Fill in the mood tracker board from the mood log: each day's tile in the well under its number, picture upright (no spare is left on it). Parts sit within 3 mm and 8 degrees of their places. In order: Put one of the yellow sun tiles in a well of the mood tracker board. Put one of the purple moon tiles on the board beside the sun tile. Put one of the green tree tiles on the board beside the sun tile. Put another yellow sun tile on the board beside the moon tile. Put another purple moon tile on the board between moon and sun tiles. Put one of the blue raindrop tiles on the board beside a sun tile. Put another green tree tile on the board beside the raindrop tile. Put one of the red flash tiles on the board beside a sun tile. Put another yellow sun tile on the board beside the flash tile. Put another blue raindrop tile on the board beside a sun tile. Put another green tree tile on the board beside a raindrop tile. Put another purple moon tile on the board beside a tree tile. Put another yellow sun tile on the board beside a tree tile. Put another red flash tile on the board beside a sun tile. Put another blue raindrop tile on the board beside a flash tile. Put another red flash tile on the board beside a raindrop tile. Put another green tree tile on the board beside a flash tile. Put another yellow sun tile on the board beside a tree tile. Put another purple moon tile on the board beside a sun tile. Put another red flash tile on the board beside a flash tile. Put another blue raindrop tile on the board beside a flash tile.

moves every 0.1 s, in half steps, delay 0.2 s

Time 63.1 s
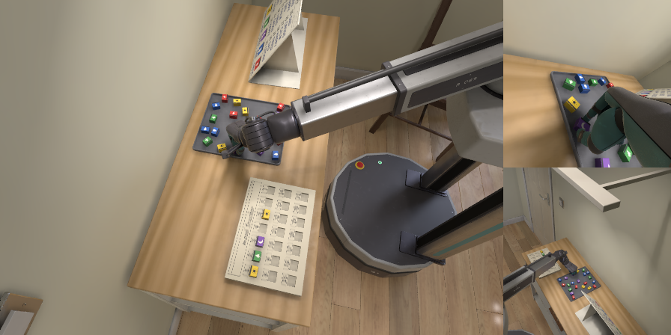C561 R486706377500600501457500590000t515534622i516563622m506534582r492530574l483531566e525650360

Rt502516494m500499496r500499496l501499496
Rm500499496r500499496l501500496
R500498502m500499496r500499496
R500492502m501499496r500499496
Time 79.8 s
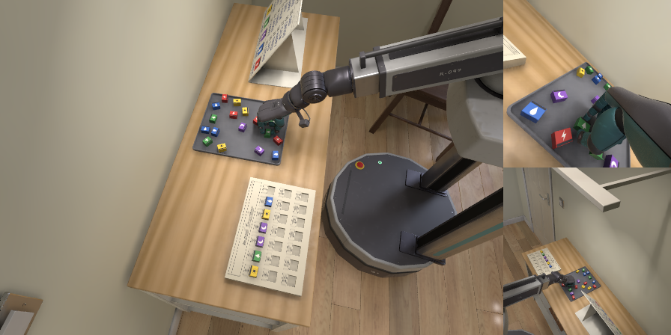C561 R511706394500600501400500510004t515532622i515567623m506536587r491531578l481533570e563648395

Ri501495499
hold
Rt501506498i499500500m500500499r500500499l501500500
Rt501512496i500495499m500499497r500499496l501499497
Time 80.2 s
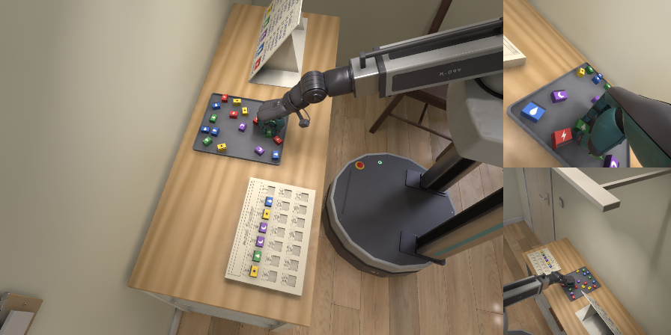C561 R511706394500600501400500510005t515530622i516563622m506536587r491531578l481533570e563648395

Rt502517494i502489497m500498496l502499496
Rt501513496i502486497m500498496r500499496
Rt501511497m500498496r500499496l502500496
Rm500498496r500499496l502500496
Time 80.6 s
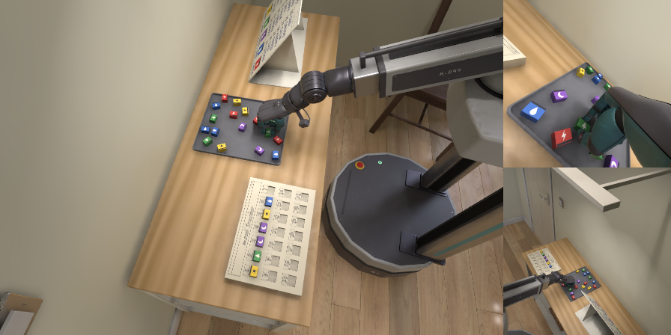C561 R511706394500600501400500510001t515534621i516564622m506535585r491531576l482532568e563648395

Rt501511496m500499496r500499496
R498496502t502513495i502488497m501499496r500499496l501499496
R498488502m501499496r500499496l500499496
R500478500t501513495m500499496r500499496
